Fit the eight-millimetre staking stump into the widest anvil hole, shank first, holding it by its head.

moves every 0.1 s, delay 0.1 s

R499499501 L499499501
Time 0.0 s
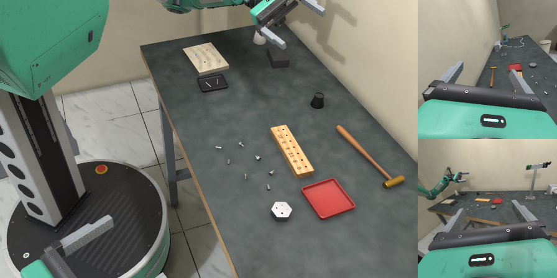C545 R473622326573507568569498427110e374670337 L554622466557507418424542451110e473657579

R502501504498500499500
R507503510494499497500
R517508519486497494500
R526513529476496491500
R531515535470494488500
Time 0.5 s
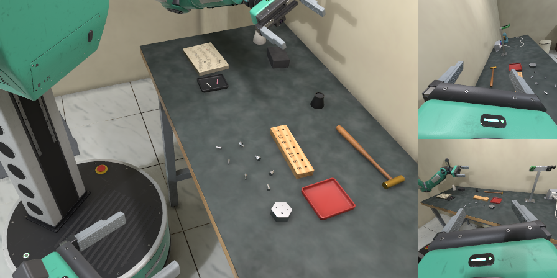C545 R478624331571512569570484430110e376671338 L554622466557507418424542451110e473657580

R530514535467491486497
R528513532466489485500
R526513530465487485492 L499499500
R524513528466486486500e525494496
R522511525468485486491
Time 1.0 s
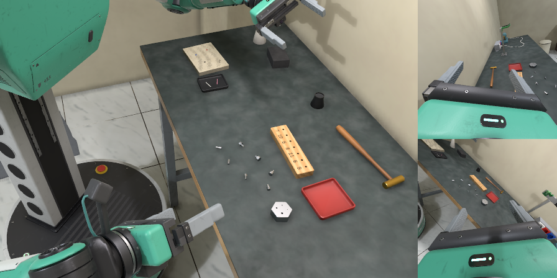C545 R494632348565535567568433470101e387669337 L554622466557507418424542451110e473657579

R521510524469483486500
R520510523469481487490
R519510522470480487500
R518510520471479488490
R516510520472477488500
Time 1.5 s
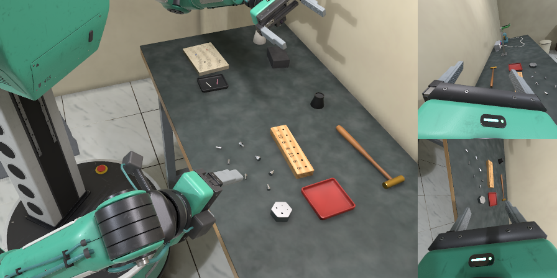C545 R505638361555556562548418532072e400664334 L554622466557507418424542451110e473657579

R516509519473476489489
R516509519475475489500
R516509518475474490489
R515509517476472491500
R514509517477471491491
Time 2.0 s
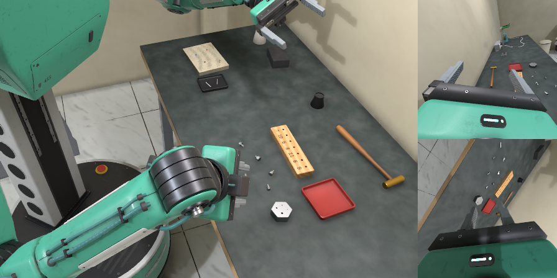C545 R514643370542574553506440580050e413656332 L554622466557507418424542451110e473657579

R514509517478470492500
R514510517479468492491
R514510516480467493500
R513511516481466494493
R512511514483466495500
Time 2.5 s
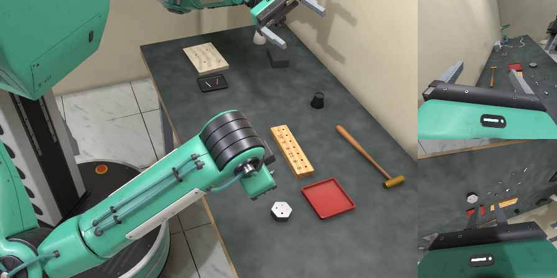C545 R522650380524589540446478581025e430645334 L554622466557507418424542451110e473657579

R511511514485467496497
R511511513486466497500
R511512513486465498500
R510514512488464498500
R509515511489464499500
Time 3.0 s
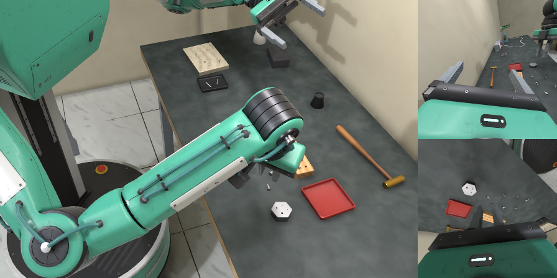C545 R528657387507596526407498536022e443637339 L554622466557507418424542451110e473657579

R508516509491465499500
R506517508493468499500
R503517506496477500500
R501514503499488500500
R500509501
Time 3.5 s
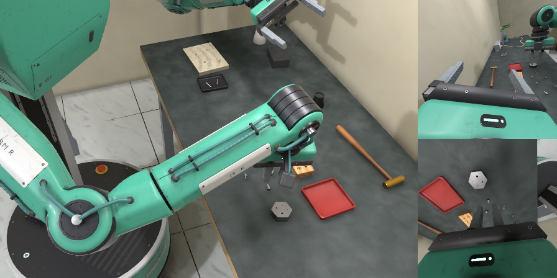C545 R532666391497598517401499489022e450633345 L554622466557507418424542451110e473657579

R499504499500500499500
R499500499
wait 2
R499499500
hold
R498498500
hold
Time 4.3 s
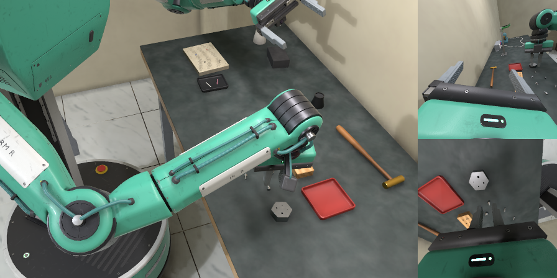C545 R532667391498599517401500489022e450634345 L554622466557507418424542451110e473657579

hold
R498501499
R497509499
R496517498
R496520500
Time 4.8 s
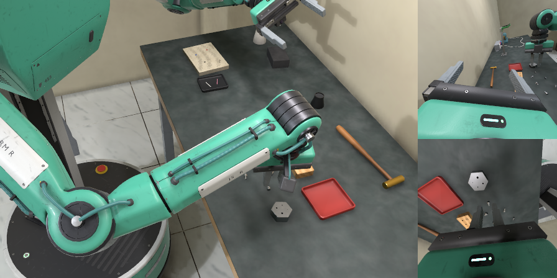C545 R531668391498599517401500489022e449635344 L554622466557507418424542451110e473657579

R497519501
R498514503
R499508503
R499503502
hold
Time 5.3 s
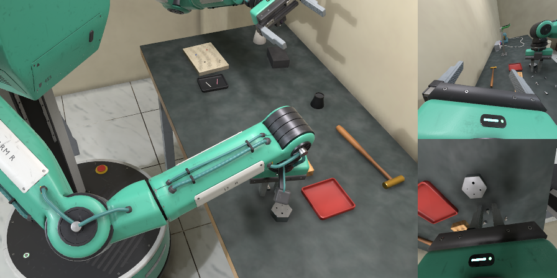C545 R531677392498598517401500489022e447639345 L554622466557507418424542451110e473657579

hold
R499500500500499500478
hold
hold
hold
R498500499
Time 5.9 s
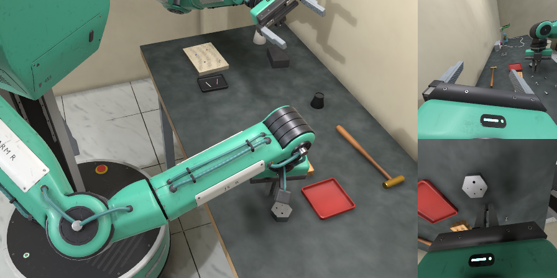C545 R531677392498599517401500489007e448639345 L554622466557507418424542451110e473657579

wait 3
R499494500
R499487500500498499500
R498481500500490493500
R498479499500481487500
R498480499499474482500
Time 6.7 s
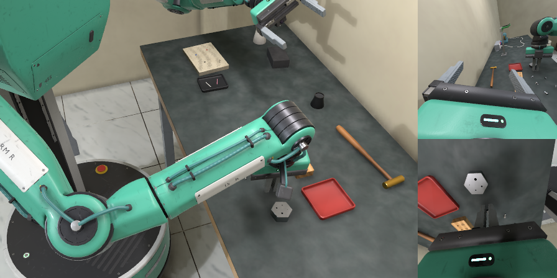C545 R530672392502599517402506479007e446637342 L554622466557507418424542451110e473657579

R498482500497471478500
R497486500495471476500
R497488500493471476500
R497490500491472477500
R498491500490474477500
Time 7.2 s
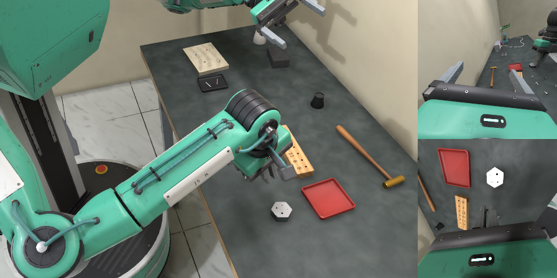C545 R530665392529594518430533437007e438637334 L554622466557507418424542451110e473657580

R498492500487475476500
R498493500485475475500
R497494501483476475500
R497495500482478475500
R497497500479480474500
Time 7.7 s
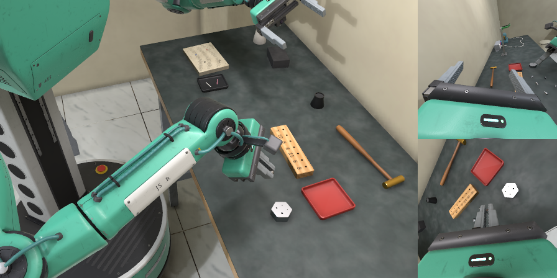C545 R529661392559579517482533407007e426637325 L554622466557507418424542451110e473657580

R497498500478482473500
R497500500477484473500
R498501500477488473500
R498505501483494474500
R498508501489498476500
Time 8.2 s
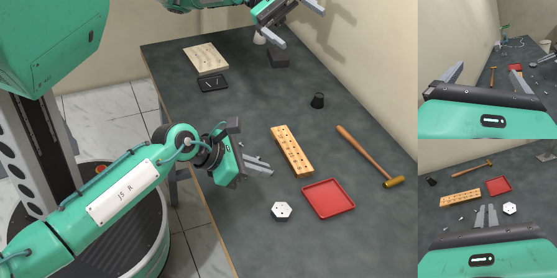C545 R528661392586549513519493402007e414641321 L554622466557507418424542451110e473657579

R498508500495501482500
R498506500499501489500
R499503499501501495500
hold
hold
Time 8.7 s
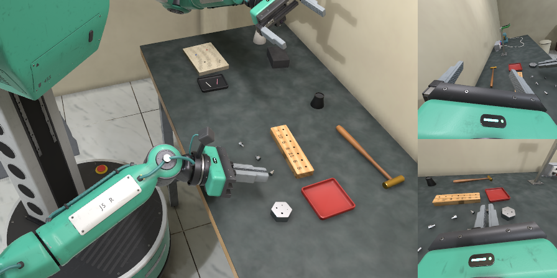C545 R528664392596525511516479404007e404654326 L554622466557507418424542451110e473657579

hold
R503500494e499501501
R507500486
R511502479500500499500
R513502475
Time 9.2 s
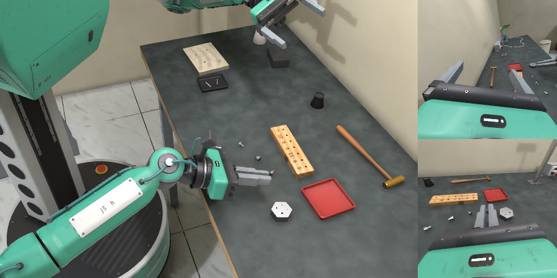C545 R530664389596525510516479403007e404653326 L554622466557507418424542451110e473657579

R514503473500500498500
R513503474
R510504480500500498500
R507505486
R503506493500500499500
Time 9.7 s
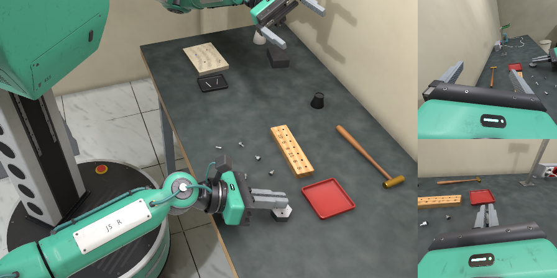C545 R537666378597523511515479403007e404651324 L554622466557507418424542451110e473657579

R500504498
R499502500
hold
R499501500
hold
hold
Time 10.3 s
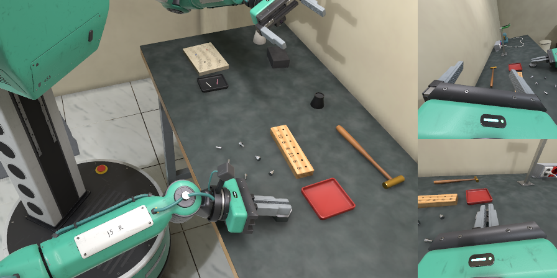C545 R538668376597522511515479403007e403653325 L554622466557507418424542451110e473657579

R497499500
R495498500
R494498500
R495499499
R497501499
R499502500
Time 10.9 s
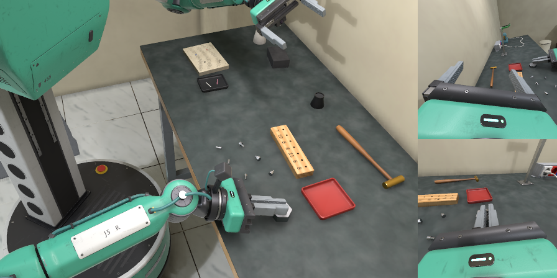C545 R536668376597522510515479403007e402652324 L554622466557507418424542451110e473657579

R499501501
R499502502
R499502503
R499501502501500500500
R499500501506499500500
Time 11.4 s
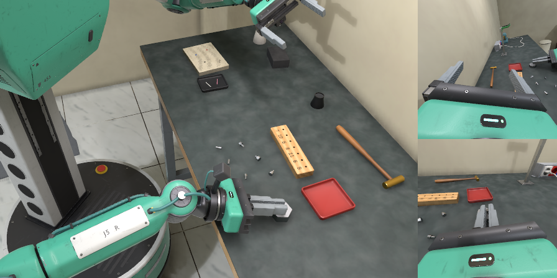C545 R536669376597522510515479403007e402653325 L554622466557507418424542451110e473657579

R499500499512499501500
R499501498515500500500
R499501497514500500500
R499503498509500499500
R499503499
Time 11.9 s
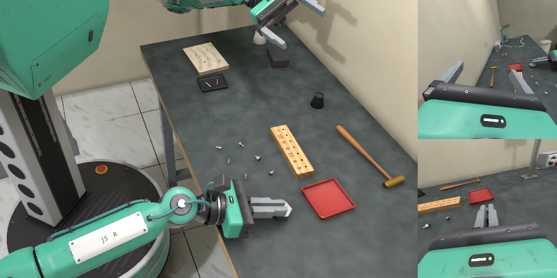C545 R536669376597520516516499401007e399656326 L554622466557507418424542451110e473657579

R499503500
hold
hold
R499500500500500500518
R498498500
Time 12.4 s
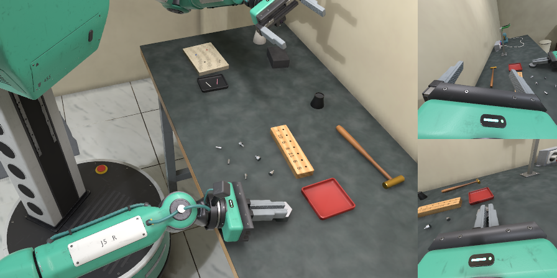C545 R536670375597518516516500401007e398657327 L554622466557507418424542451110e473657579

R496494499500500501500
R493488499499500502522
R489481499499500506500
R484478498498500511522
R481475496498500514500e507450470
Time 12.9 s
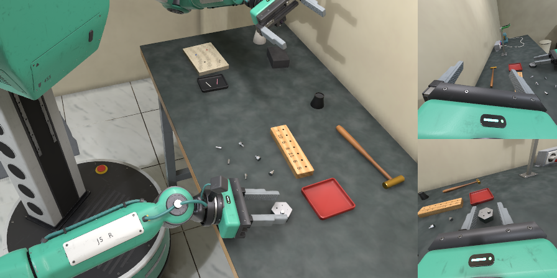C545 R534666375596522516516500401047e399651322 L554622466557507418424542451110e473657579

R479476496498500515523e505451474
R476474497498500515500e502453478
R474473497498500513521
R478479498499499509500
R485486498499499505500
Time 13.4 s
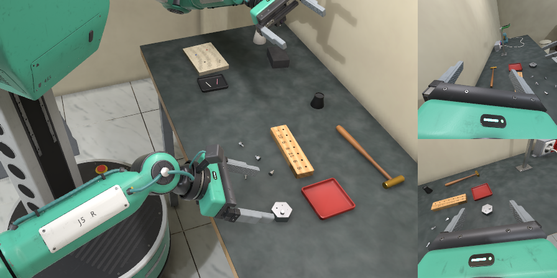C545 R522654373588546514515500401110e399627310 L554622466557507418424542451110e473657579

R493493499
R498497500500500501500
hold
hold
R499499500
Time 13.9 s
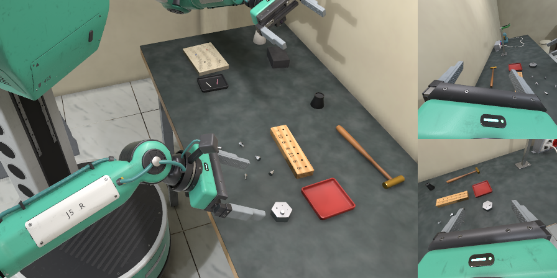C545 R519650373585550514516500401110e398623308 L554622466557507418424542451110e473657579

hold
hold
hold
hold
hold
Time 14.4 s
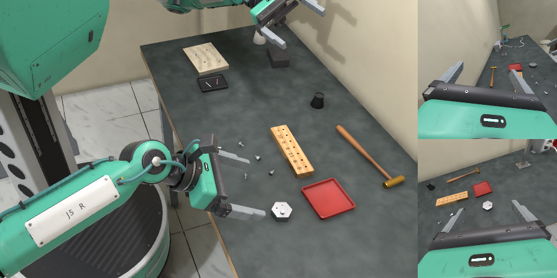C545 R519650373585550514516500401110e398623308 L554622466557507418424542451110e473657579

hold
hold
hold
hold
hold
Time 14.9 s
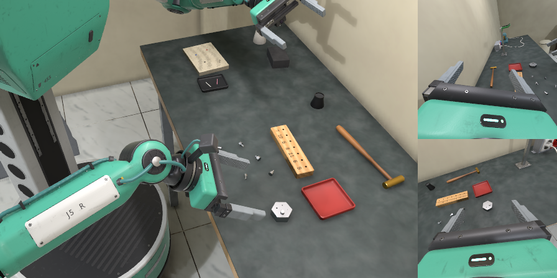C545 R519650373585550514516500401110e398623308 L554622466557507418424542451110e473657579

done
